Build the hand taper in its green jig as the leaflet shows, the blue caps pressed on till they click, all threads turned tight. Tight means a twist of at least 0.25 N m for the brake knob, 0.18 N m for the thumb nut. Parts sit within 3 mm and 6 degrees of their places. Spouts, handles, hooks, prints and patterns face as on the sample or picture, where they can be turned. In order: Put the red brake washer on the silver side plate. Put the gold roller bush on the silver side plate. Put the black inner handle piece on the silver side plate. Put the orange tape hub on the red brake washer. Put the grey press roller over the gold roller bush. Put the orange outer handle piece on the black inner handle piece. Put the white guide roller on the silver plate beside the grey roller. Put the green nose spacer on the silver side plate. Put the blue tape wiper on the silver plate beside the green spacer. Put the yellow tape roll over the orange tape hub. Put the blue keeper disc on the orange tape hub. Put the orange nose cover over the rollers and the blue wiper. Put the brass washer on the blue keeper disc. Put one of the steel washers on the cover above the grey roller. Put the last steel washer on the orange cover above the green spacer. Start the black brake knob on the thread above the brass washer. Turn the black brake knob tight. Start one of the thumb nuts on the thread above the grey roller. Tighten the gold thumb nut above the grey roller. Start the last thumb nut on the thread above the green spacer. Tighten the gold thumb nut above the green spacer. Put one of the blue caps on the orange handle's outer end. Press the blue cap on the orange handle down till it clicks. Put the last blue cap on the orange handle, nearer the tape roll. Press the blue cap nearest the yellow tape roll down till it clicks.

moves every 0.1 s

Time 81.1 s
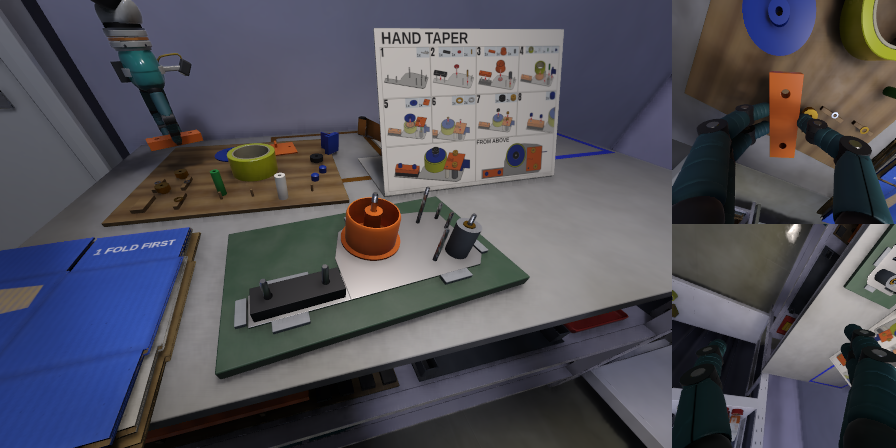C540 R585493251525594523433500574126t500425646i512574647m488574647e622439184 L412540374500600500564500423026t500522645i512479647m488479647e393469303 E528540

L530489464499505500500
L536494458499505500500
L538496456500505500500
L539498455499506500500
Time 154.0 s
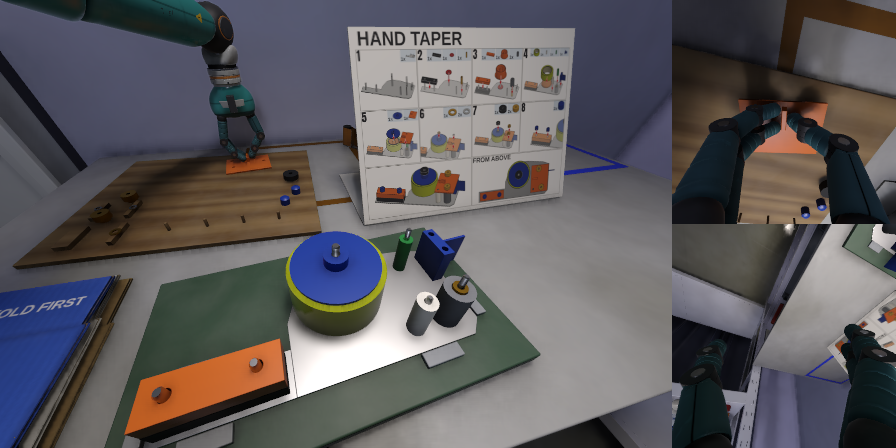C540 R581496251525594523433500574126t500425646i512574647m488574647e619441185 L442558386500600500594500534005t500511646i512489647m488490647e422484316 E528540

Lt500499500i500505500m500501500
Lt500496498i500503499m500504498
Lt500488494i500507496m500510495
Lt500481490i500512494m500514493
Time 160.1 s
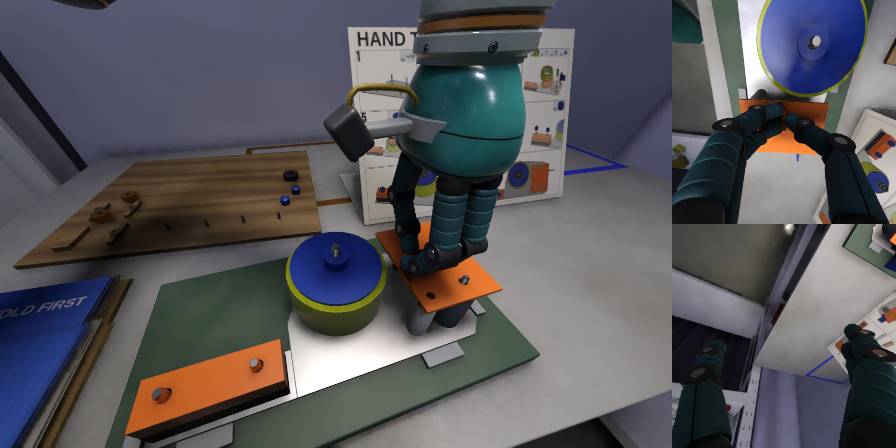C540 R581496251525594523433500574126t500425646i512574647m488574647e619441185 L518541289503600497472504596000t500509645i512491646m488492647e447485316 E528540

L500504500
hold
hold
hold
Lt500491496i500507497m500508497
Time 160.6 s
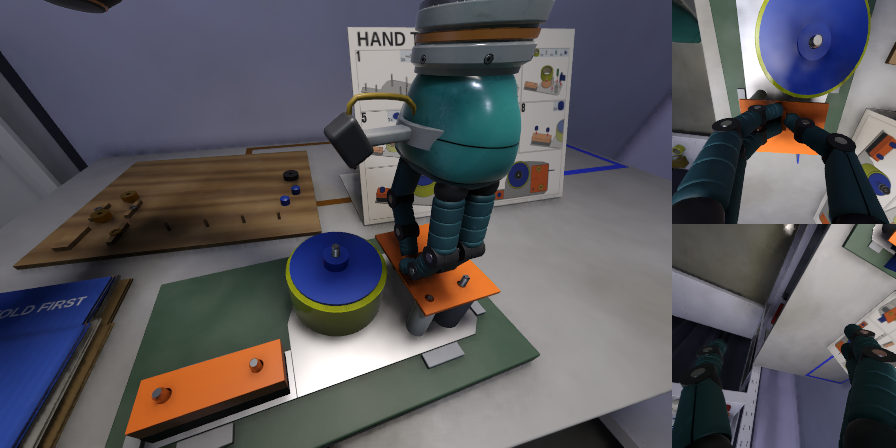C540 R581496251525594523433500574126t500425646i512574647m488574647e619441185 L518542289503600497472503596000t500509645i512491646m488492647e447486316 E528540

Lt500499500i500501500m500501500
Lt500501500i500499500m500499500
Lt500503500i500498500m500497500
Lt500503499i500497499m500496499
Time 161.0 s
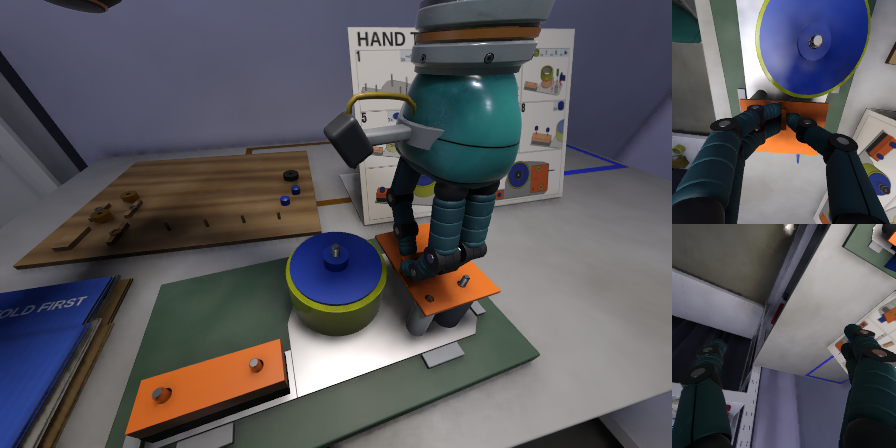C540 R581496251525594523433500574126t500425646i512574647m488574647e619441185 L518542289503600497472503596005t500511646i512489647m488489647e447486316 E528540

Lt500503500i500497500
Li500498500
hold
L500498500t500501500
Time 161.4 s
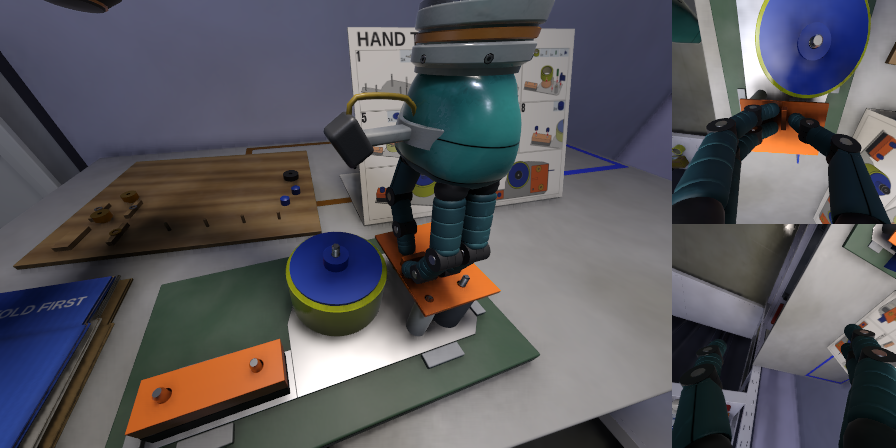C540 R581496251525594523433500574126t500425646i512574647m488574647e619441185 L518542289503600497472503596010t500514646i512487646m488486646e447486316 E528540

L500493500
L500486500501500501500
L500480500502500502500t500501500
L501480500502500502500i500499500
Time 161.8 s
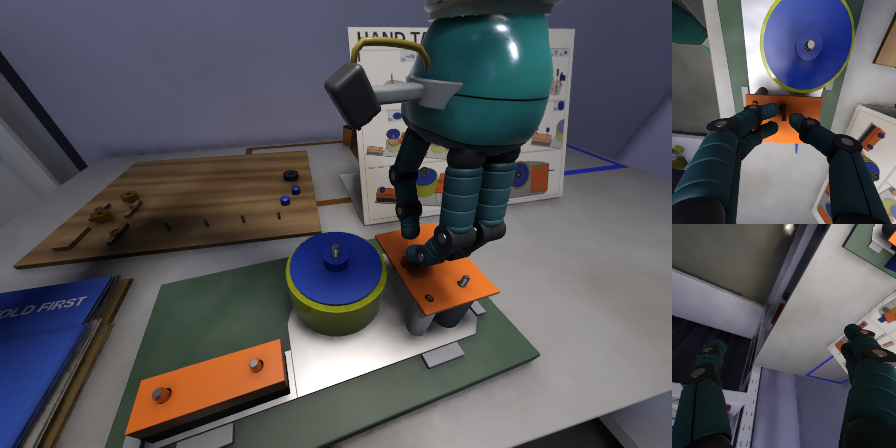C540 R581496251525594523433500574126t500425646i512574647m488574647e619441185 L519536289501600499472501596011t500515645i512487646m488486646e448482316 E528540

L501484500
L500491500501500501500
L499496500
hold
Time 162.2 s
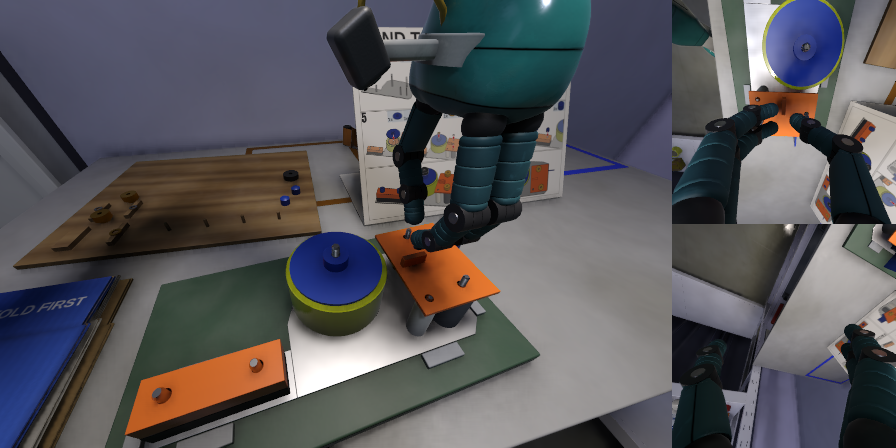C540 R581496251525594523433500574126t500425646i512574647m488574647e619441185 L518532288500600500472500596011t500515645i512486646m488486646e449479317 E528540

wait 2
Lt500503501i500497501m500496501
Lt500518505i500483505m500482505
Lt500538505i500462505m500462505
Lt500547501i500454501m500454501
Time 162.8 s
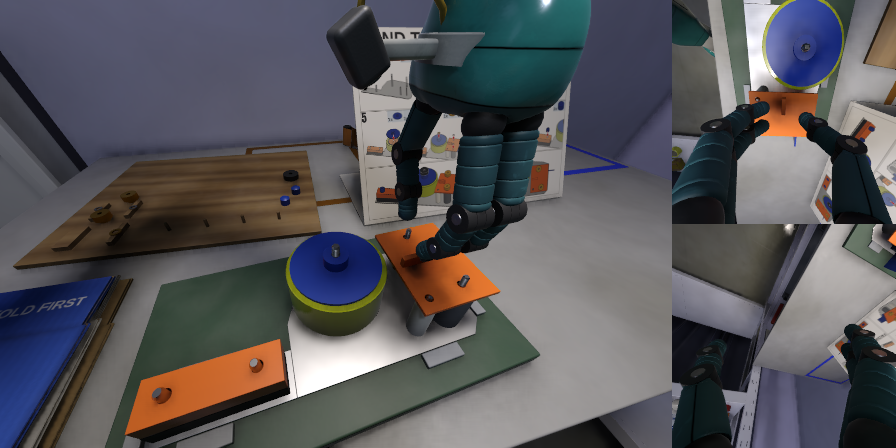C540 R581496251525594523433500574126t500425646i512574647m488574647e619441185 L518532289500600500472500596032t500526649i512476650m488476650e449479317 E528540

Lt500540496i500457495m500457495
hold
Lt500512496m500487496
Lt500506498
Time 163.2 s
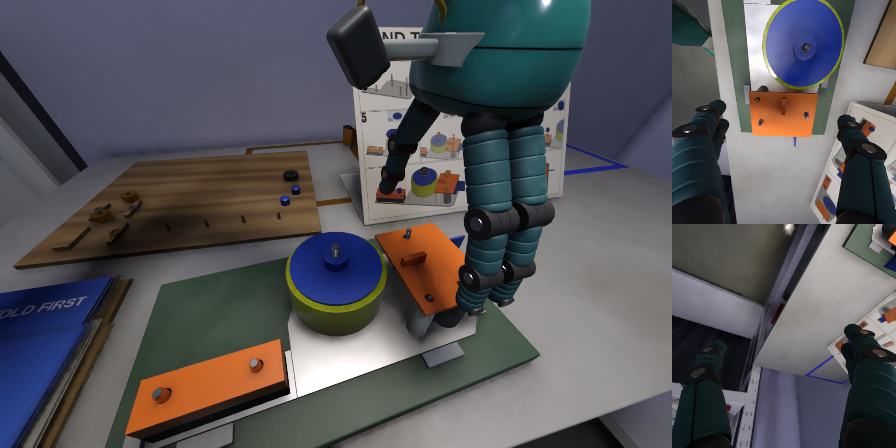C540 R581496251525594523433500574126t500425646i512574647m488574647e619441185 L518532289500600500472500596125t500571647i512429648m488428647e449479317 E528540

hold
L500497500t500493499i500508500m500508500
L500492500t500488500i500512500m500512500
L499484501t500489500i500511500m500511500
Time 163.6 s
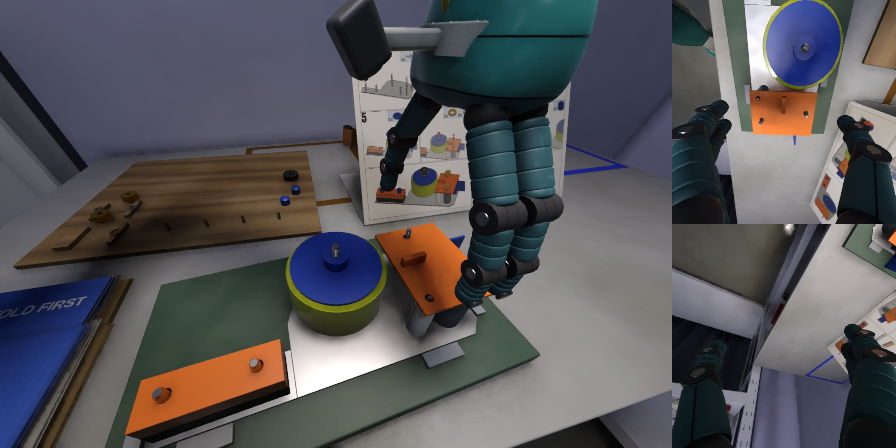C540 R581496251525594523433500574126t500425646i512574647m488574647e619441185 L518531289500600500472500596121t500570646i512431647m488432647e449478317 E528540

L496476501t500491499i500510499m500511499
L485478504t500493500i500511500m500511500
L467490508t500494500i500511500m500511500e466490505
L453502512t500494500i500512500m500512499
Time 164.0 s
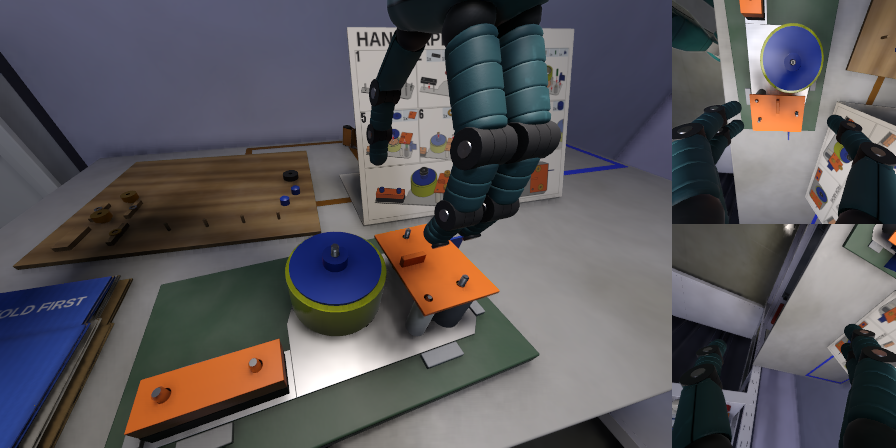C540 R581496251525594523433500574126t500425646i512574647m488574647e618441185 L514523290500600500472500596095t500558646i512446647m488446647e442473318 E528540

L446508514t500493499i500511496m500512495
L443511515t500492499i500512491m500512490
L444513514t500492500i500513485m500513486
L444513514499499500500t500491497i500512488m500511489
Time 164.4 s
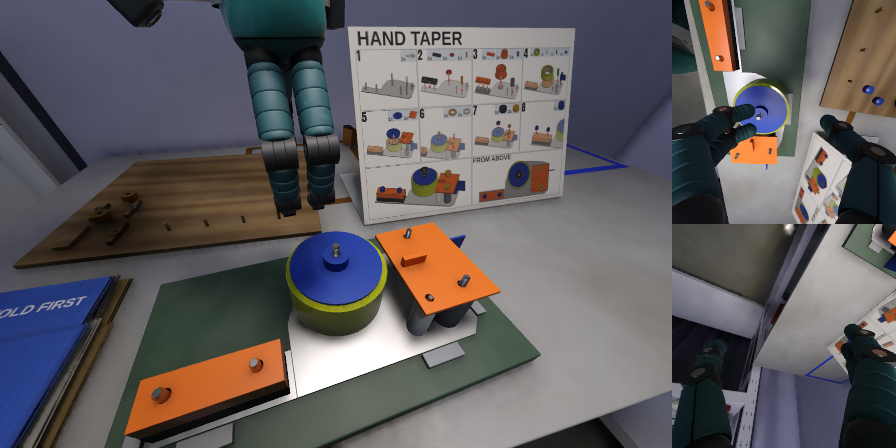C540 R581496251525594523433500574126t500425646i512574647m488574647e619441184 L487527297500600500472500596067t500548645i512464638m488465637e415473316 E528540

L444512515t500491493i500510493m500511494
L444512515t500491489i500510498m500510498
L444513514t500488487i500512499m500512499
L444513514500499501500t500490491i500511500m500508500
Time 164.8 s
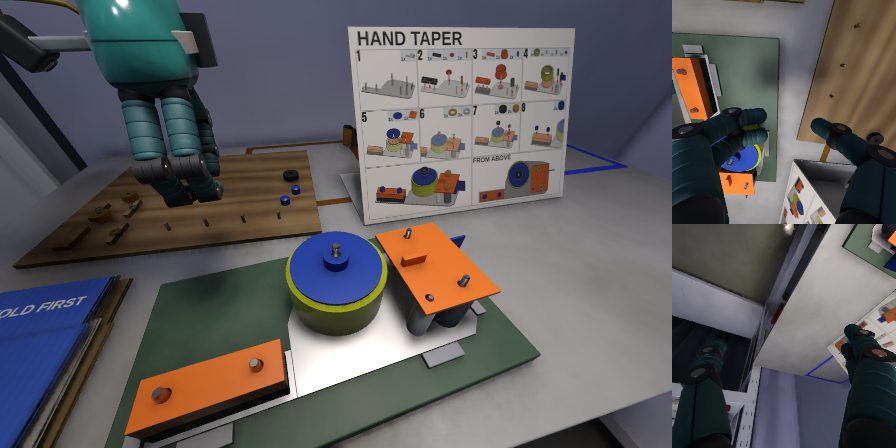C540 R581496251525594523433500574126t500425646i512574647m488574647e619441184 L463533303501600499471501596040t500535634i512477631m488478631e388466303 E528540

L444512515t500492495i500505500m500505500
L444512515500499500500t500494499i500504500m500504500
L444512515t500495500
L445512515t500492500
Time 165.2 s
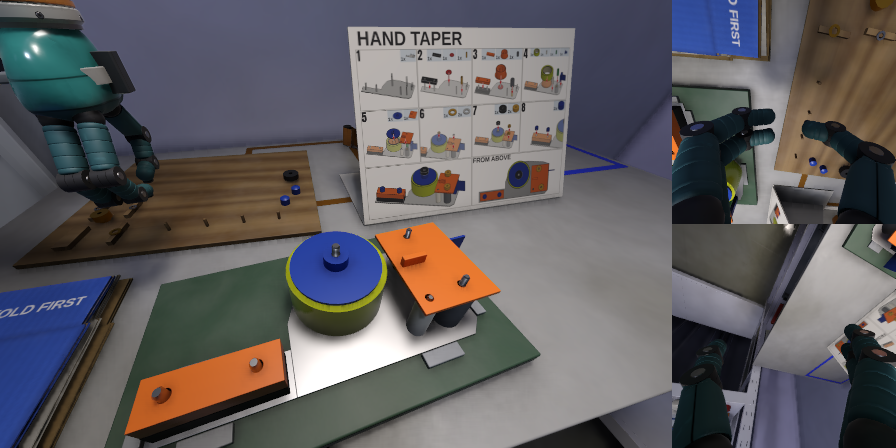C540 R581496251525594523433500574126t500425646i512574647m488574647e619441185 L438538310500600499470501595024t500526630i512484631m488484631e373451285 E528540

L446513515
L450515514500499500500t500494500
L457519512t500495500
L470524508t500499499i500502499m500502499
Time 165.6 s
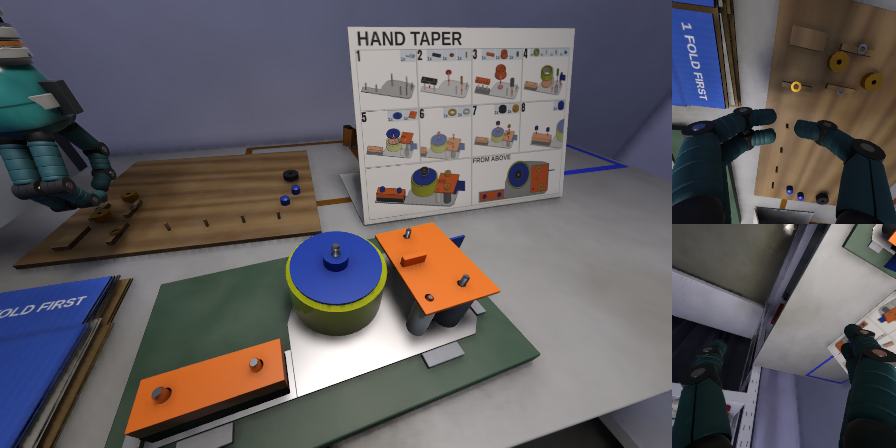C540 R581496251525594523433500574126t500425646i512574647m488574647e619441185 L418543315500600499469501595017t500519630i512485631m488485631e370442276 E528540

L486529504501500500500t500498500i500500499m500501500
L497528501i500499500m500499500
L501520500i500499500m500499500
L501511500
